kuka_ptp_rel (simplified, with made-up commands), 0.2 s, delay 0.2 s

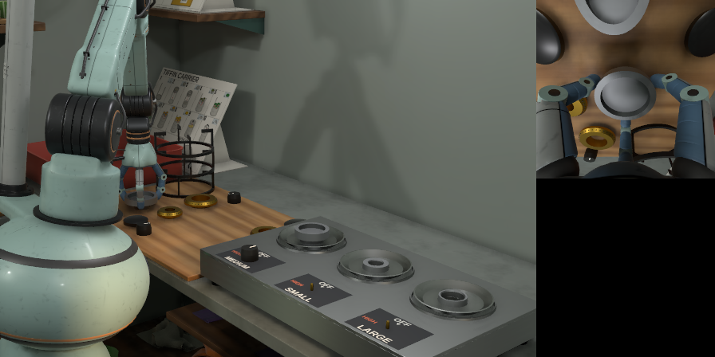R joints -50 42 103 -12 31 1, 297 388 40, 0 0 -100, 51 86 0, 78, tips 0 -47 146, 41 23 146, -40 23 146. Torso joints 276. Base. Camera -638 -1339 673, 59 75 -29, 79 -61 1

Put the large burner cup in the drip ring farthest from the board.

PTP_REL {A1 0.01, A2 -1.07, A3 0.34, A4 0.25, A5 0.69, A6 -0.31}
GRIP(61.9)
